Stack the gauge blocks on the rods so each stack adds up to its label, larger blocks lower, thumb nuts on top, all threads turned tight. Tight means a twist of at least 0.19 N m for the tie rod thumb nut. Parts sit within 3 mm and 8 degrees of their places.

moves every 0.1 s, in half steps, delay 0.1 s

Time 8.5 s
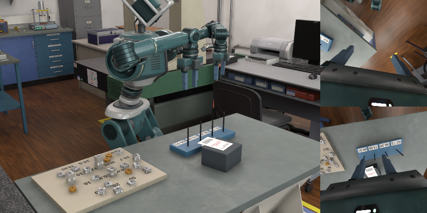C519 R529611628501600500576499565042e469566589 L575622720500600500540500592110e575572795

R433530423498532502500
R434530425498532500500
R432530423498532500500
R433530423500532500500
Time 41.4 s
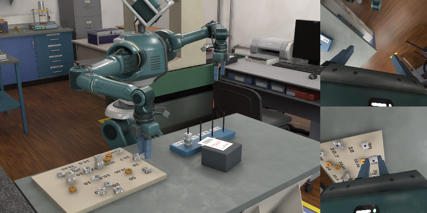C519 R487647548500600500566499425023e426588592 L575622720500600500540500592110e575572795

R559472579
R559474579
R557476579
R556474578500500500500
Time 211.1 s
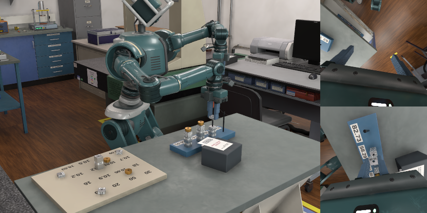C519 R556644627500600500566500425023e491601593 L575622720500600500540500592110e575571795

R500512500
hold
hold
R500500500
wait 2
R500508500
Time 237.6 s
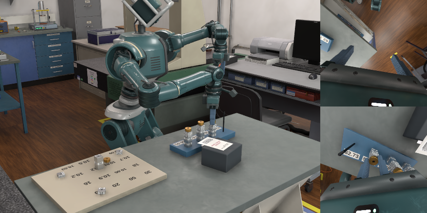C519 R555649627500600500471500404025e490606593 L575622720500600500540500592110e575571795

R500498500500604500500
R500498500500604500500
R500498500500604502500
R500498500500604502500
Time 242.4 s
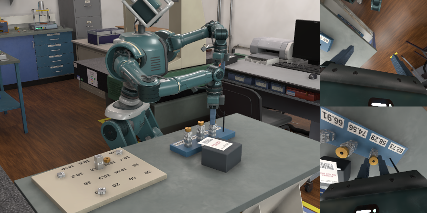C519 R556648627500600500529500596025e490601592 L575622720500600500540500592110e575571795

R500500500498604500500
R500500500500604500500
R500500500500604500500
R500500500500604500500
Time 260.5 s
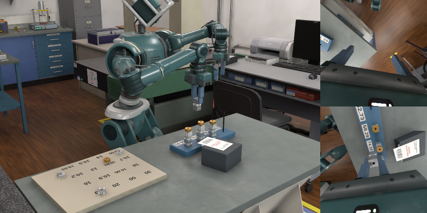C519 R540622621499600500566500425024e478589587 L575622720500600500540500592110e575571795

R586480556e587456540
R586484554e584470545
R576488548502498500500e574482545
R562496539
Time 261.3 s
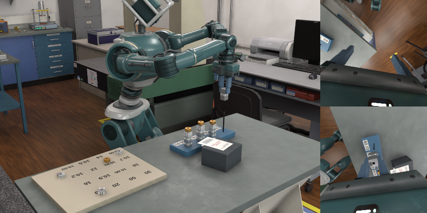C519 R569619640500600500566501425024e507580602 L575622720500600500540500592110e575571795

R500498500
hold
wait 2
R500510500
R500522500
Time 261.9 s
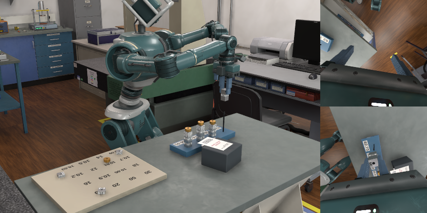C519 R569619640500600501566501425024e507580602 L575622720500600500540500592110e575571795

R500536500
R500544500
R500544500
R500536500
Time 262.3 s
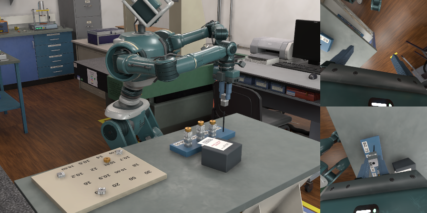C519 R570626640500600500566501425024e507584601 L575622720500600500540500592110e575571795

R500522500
R500512500
hold
hold
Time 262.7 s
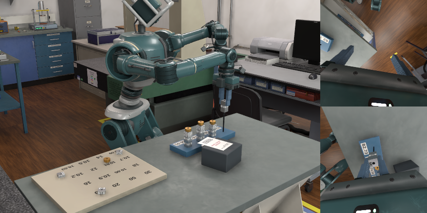C519 R570632640500600500566500425024e506586601 L575622720500600500540500592110e575571795

hold
hold
R500512500
R500526502
R498546502
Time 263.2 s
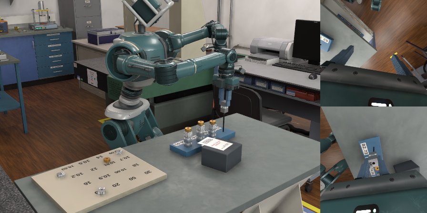C519 R570633640500600500566500425024e506587601 L575622720500600500540500592110e575571795

R498560500
R500566500
R500562500
R498552502
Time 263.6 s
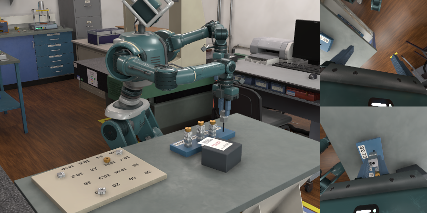C519 R570646640500600500566500425024e506593601 L575622720500600500540500592110e575571795

R498540502
R498528502
R500516502
R500508502
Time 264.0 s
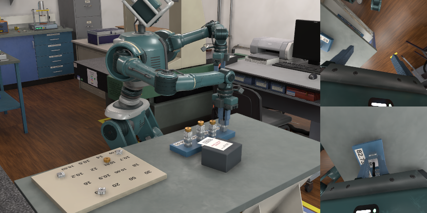C519 R570655640500600500566500425024e506597601 L575622720500600500540500592110e575571795

hold
hold
R498500502500500500512
hold
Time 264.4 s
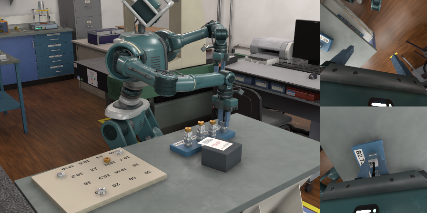C519 R570656640500600500566500425024e506598601 L575622720500600500540500592110e575571795

R500498500
hold
hold
hold
R500484500
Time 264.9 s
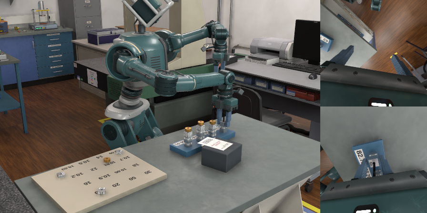C519 R570656640500600500566500425036e506597601 L575622720500600500540500592110e575571795

R500466498
R495440495
R489418488
R478410474
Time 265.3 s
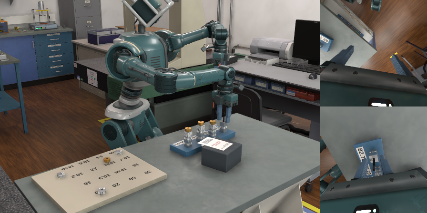C519 R569649639500600500566500425036e505594600 L575622720500600500540500592110e575571795

R462416459
R446436442500502500500
R435462430500506500500
R430488426500510502500e413490460
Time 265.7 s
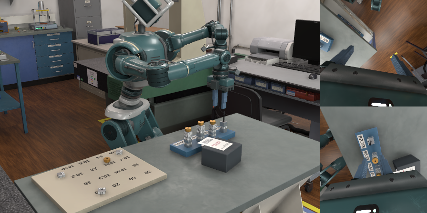C519 R561631631501600500566500425036e496587594 L575622720500600500540500592110e575571795

R428506424500512502500
R426514424498512500500
R427518422498512500500
R427518422500512502500
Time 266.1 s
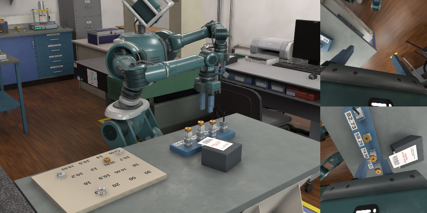C519 R545631615501600500559500420036e476587587 L575622720500600500540500592110e575571795

R428518424500514502500
R428518424500514500500
R426518424498512500500
R428518424498512500500
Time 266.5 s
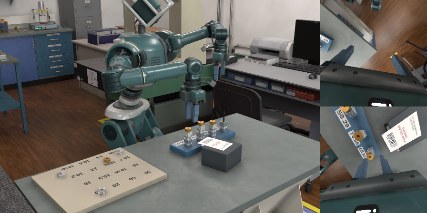C519 R529635598500600501551500414036e455589585 L575622720500600500540500592110e575571795

R428518424500514500500
R427518422500514502500
R427518422500512502500
R428518424498512500500
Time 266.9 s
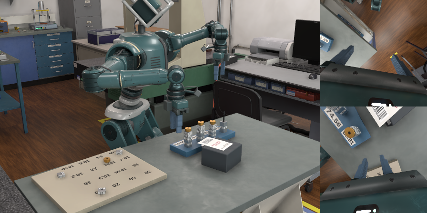C519 R512639581500600500542500409036e438589587 L575622720500600500540500592110e575571795

R428518424498514500500
R428518424500514500500
R428518424500514500500
R428518424500512500500
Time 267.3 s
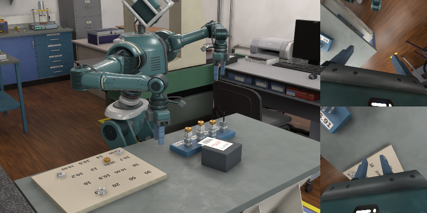C519 R496643564500600500533500406036e426588592 L575622720500600500540500592110e575571795

R428518424498512500500
R426518424498514502500e485504507 Le500498500
R428518424500514500500
R430518424500512500500
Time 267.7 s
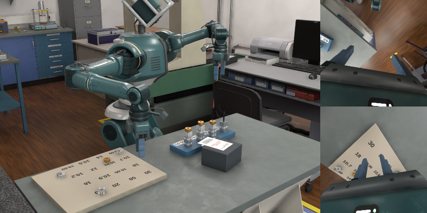C519 R480647548500600500523500403036e421588594 L575622720500600500540500592110e575571795

R428520424498512500500
R430520424498512500500
R428522426500514500500
R438524434500514500500
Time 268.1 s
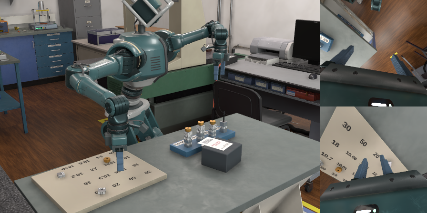C519 R463652531500600500514500401036e423588593 L575622720500600500540500592110e575571795

R451526447498512500500
R470524466498508500500
R484520483500506502500
R494510493
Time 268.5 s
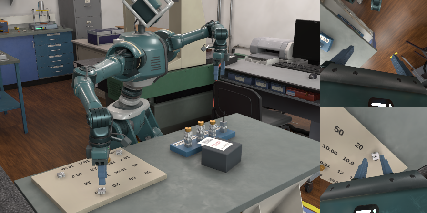C519 R452657520501600500505500400036e430590590 L575622720500600500540500592110e575571795

hold
R502500500
hold
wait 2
R500508500
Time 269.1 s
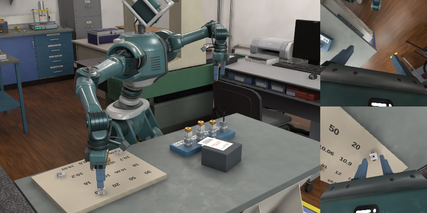C519 R451658519500600500504500400036e432590589 L575622720500600500540500592110e575571795

R500518500
R500530500
R500534500
R498528500
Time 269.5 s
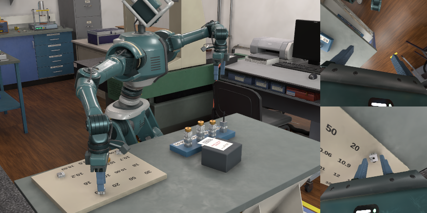C519 R452662518500600500504500400036e433591589 L575622720500600500540500592110e575571795

R500516500
R500506500
hold
hold
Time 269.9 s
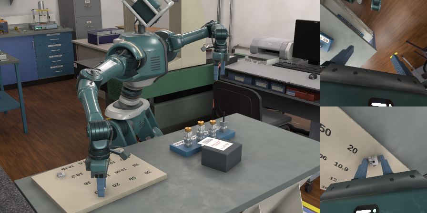C519 R451666518500600500504500400036e434592589 L575622720500600500540500592110e575571795

R500500500500502500482
hold
R500502500
hold
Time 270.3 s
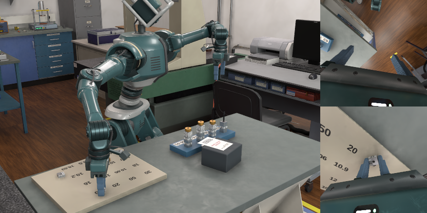C519 R451666518500600500503500400024e434592589 L575622720500600500540500592110e575571795

hold
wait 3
R502488500
R505470503
R518446518
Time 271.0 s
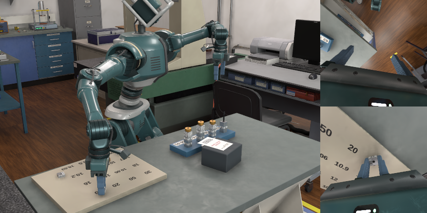C519 R452664518500600500503500400024e434592589 L575622720500600500540500592110e575571795

R535434537498498500500
R551438554498496500500
R564452568500494500500
R572468574502492500500e474500512
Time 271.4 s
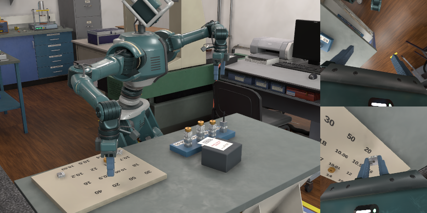C519 R460652528500600499505499400024e425588592 L575622720500600500540500592110e575571795

R572476576502488500500e483504506
R572480576502486500500e492502502
R575482578502486500500e502500500
R575484579502488500500
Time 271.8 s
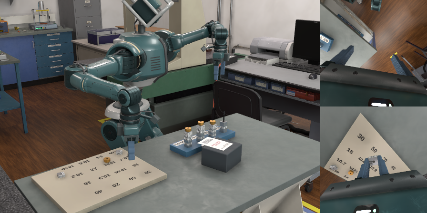C519 R477646544500600499514499401024e421588594 L575622720500600500540500592110e575571795

R575484578502488500500
R575484578502486498500
R573484578502486500500
R573482578500488500500
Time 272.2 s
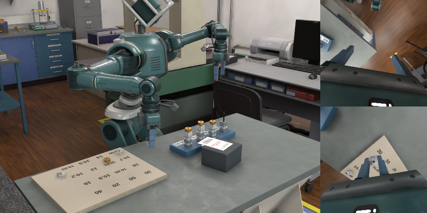C519 R493642561500600500524500403024e424588593 L575622720500600500540500592110e575571795

R575482578500488500500
R574482576502486500500
R574484576502486500500
R573484578500488500500
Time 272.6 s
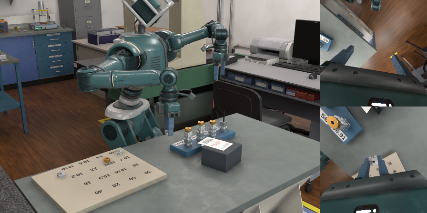C519 R510638578500600500533500406024e434589589 L575622720500600500540500592110e575571795

R573482578500488500500e570494484 Le500500500
R572482576502486498500
R574482576502486498500
R575484578502486500500
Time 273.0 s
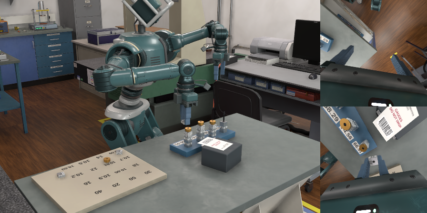C519 R526635595500600500542500409024e450588585 L575622720500600500540500592110e575571795

R575482578500488500500
R572482576500488500500
R572482576500486500500
R572482576502486500500e595488524
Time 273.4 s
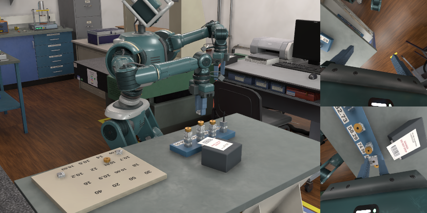C519 R542631612499600500551500414024e471587586 L575622720500600500540500592110e575571795

R575482578502488498500e593484530
R575484578500488498500e588486536
R570486576500486500500
R564492568500486500500
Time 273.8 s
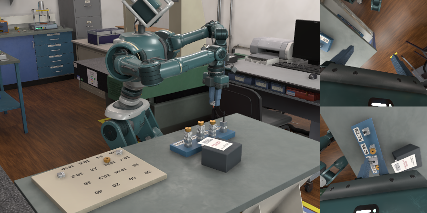C519 R559627629500600500559500419024e492585592 L575623720500600500540500592110e575571795

R553498556500488498500
R535506537502490498500
R519512520502494500500
R508508506
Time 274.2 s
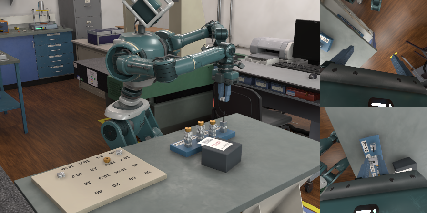C519 R569627639500600500566500425024e505584600 L575622720500600500540500592110e575571795

R502502502
hold
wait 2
R500508500
R500520500
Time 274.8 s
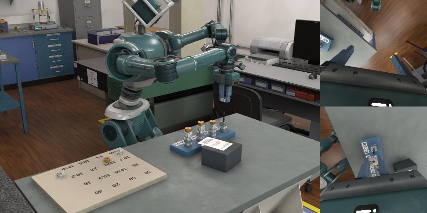C519 R570628640500600500566500425024e506584601 L575622720500600500540500592110e575571795

R500532500
R502540502
R502538502
R500530502
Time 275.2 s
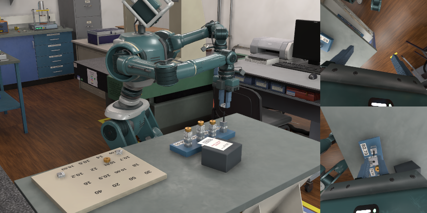C519 R570635640500600500566500425024e506587601 L575622720500600500540500592110e575571795

R498520500
R500512498
R500506500
hold
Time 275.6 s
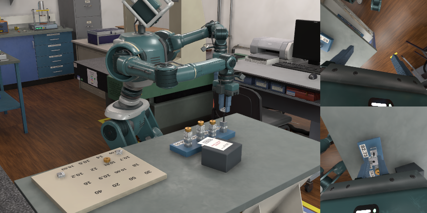C519 R570639640500600500566500425024e506590601 L575622720500600500540500592110e575571795

hold
R500510502
R500520502
R502534502
R500540502
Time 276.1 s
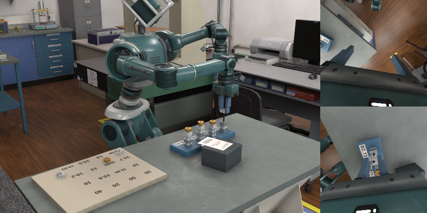C519 R570641640500600500566500425024e506591601 L575622720500600500540500592110e575571795

R500538502
R500530502
R500520502
R500512502
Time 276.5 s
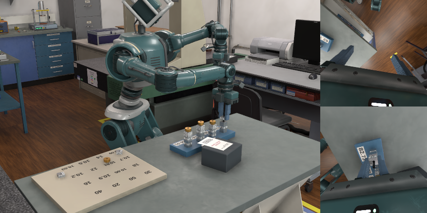C519 R570649640500600500566500425024e506594601 L575622720500600500540500592110e575571795

hold
R500502502
hold
hold
R500500502500500500512
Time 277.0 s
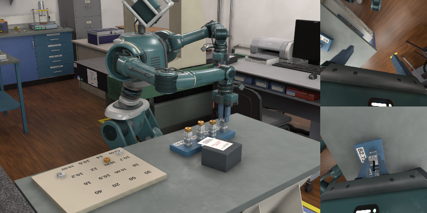C519 R570651640500600500566500425024e506595601 L575622720500600500540500592110e575571795

hold
R500498500
hold
hold
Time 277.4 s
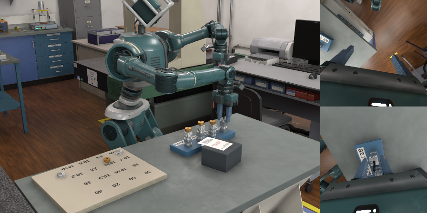C519 R570651640500600500566500425036e506595601 L575622720500600500540500592110e575571795

hold
R500486500
R500466498
R500438498
